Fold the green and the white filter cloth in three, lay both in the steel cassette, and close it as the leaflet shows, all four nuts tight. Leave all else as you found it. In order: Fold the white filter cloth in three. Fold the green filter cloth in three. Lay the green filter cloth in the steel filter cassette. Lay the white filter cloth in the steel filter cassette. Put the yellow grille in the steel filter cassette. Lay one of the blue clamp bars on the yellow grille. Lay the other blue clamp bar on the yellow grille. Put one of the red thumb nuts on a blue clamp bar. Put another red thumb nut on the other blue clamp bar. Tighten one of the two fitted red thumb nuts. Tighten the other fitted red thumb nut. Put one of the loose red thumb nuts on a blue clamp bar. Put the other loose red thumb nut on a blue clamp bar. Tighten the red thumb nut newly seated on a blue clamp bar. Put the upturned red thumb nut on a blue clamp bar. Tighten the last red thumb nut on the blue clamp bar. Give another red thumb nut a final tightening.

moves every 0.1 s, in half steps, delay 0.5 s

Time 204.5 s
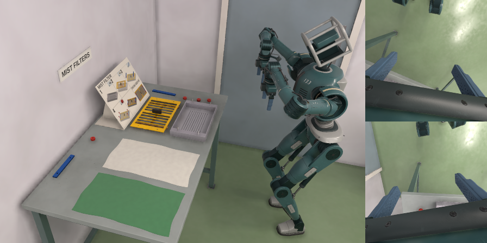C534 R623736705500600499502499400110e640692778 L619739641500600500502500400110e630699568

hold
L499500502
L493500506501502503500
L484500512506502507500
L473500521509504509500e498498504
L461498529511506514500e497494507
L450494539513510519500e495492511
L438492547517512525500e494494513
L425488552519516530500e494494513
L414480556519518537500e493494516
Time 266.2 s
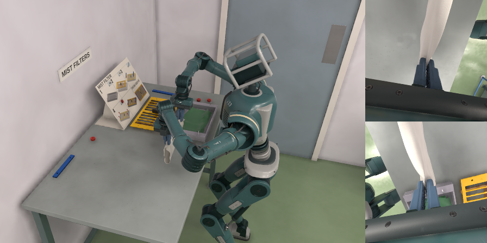C534 R501747610496599488405500532006e528697686 L486747566504599511595500468004e514709490

R514500602500498500500 L514502602
R514500602 L515502601e472478593
R512500602 L513502600499498502500
R512500602503498499500 L512502602
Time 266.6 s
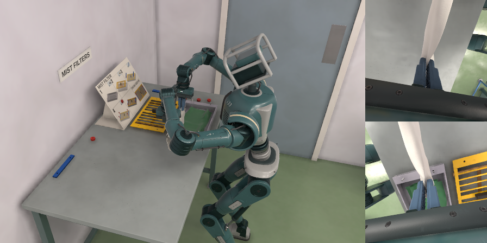C534 R503745632496599488405500531006e538698703 L488745587504599511595499469004e503702506

R512500602e566512543 L512504602502498501500
R514500602 L512504602
R514500602 L512502602
R513502604501498498500 L512502602
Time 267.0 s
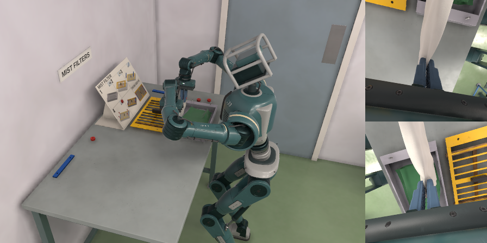C534 R505745653496599488405500530006e551702717 L491745608504599511595499469004e495698525

R512500602 L511502599500498500500
R510500592 L510502590
R510500577 L510502577501498503500
R506500546 L504502545
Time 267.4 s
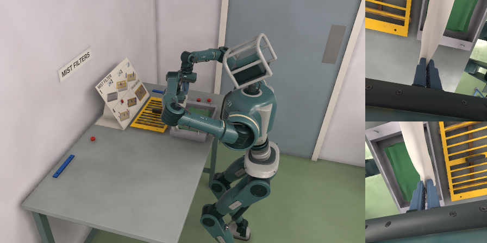C534 R508745674496599489404500529006e565706727 L494745630504599511596500471004e492695546

hold
hold
hold
hold
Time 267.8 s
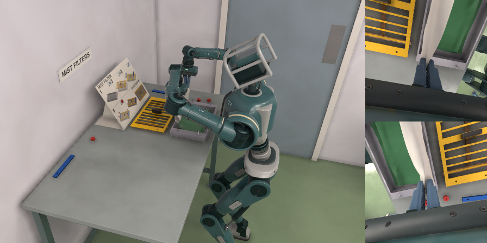C534 R510745695497599489404500528006e576710732 L497745650504599511596499472004e494696566

hold
hold
hold
hold
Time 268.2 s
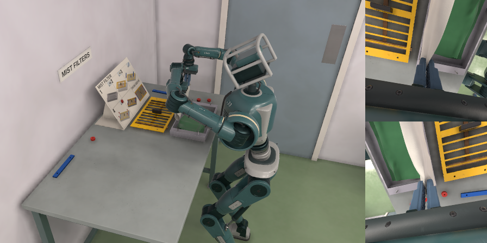C534 R510745698497599489404500528006e579711733 L497745653503599512596500472004e496696572

hold
hold
hold
L500500500
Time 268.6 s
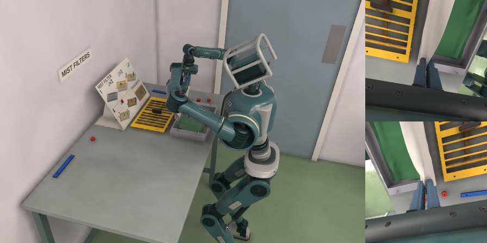C534 R510745698497599489404500528006e579711733 L497745653503599512596500472004e496696572

hold
hold
hold
hold
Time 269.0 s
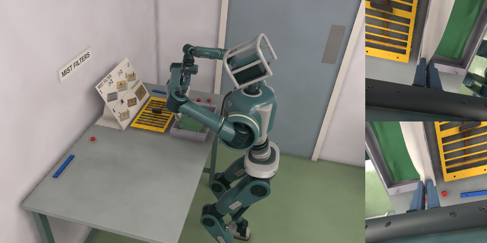C534 R510745698497599489404500528006e579711733 L497745653503599512596500472004e496696572

R495524496499498502500 L494524493
R491548491 L490548487
R494562493e505514502 L493564490e489522491
R502564495e509516504 L502564495
R522558494e527514508 L521556492
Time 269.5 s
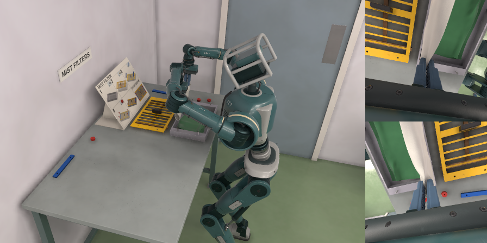C534 R510745698497599489404500528006e579711733 L497745653503599512596500472004e496696572

R537548490 L537546486
R545538487 L546540485
R550538487 L549538484
R550538487 L549538484
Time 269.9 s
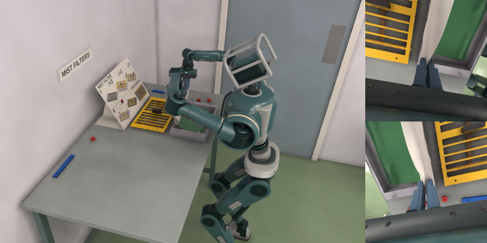C534 R509753697496599489404500527006e579713733 L496753652503599512596500472004e494699570

R550538487 L549538484
R548538486 L549538484
R548538486 L548536486
R550538487 L548538486
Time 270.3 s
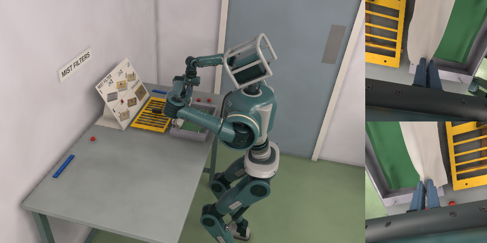C534 R516764695496599489404499527006e585716734 L502764650503599512596501472004e493702569

R550538487 L549538484
R545538487 L546538485
R537538490 L541538487
R527538494 L528538491
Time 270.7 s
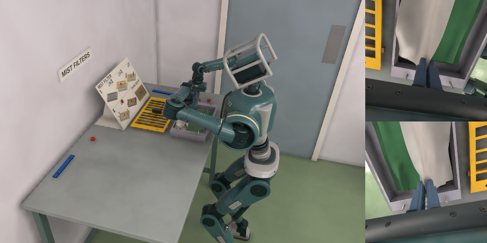C534 R526772692496599489404499527006e594719735 L513772647503599512596501472004e492704569

R517536497498500499510 L516534494500500500510
R510522498498500499506 L508522497500500500508
R507508499500500500510 L505508498500500500516
R508500497 L509500500
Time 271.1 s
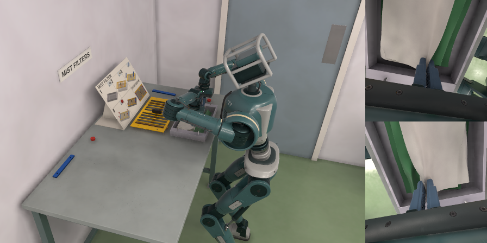C534 R536780689496599488404499527006e602721735 L522780644503599512596501472004e492707570

R513498495500500500513 L514496498500500500513
R520494494 L519494496
R525490493 L523490493
R522482494 L522482494e504480502
